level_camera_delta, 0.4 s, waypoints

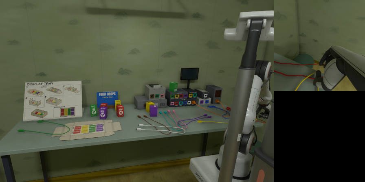R 960 555 1208, -7 94 35, 97 0 22, 11, tips 24 43 154, 25 90 157, 9 62 105, -14 57 94, -30 56 84. Base. Camera 1391, 0 27 96, 100 -1 0

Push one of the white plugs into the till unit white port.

R500475500500500500499t500501500i499500500m500500500r500500500l500500500 B500500500
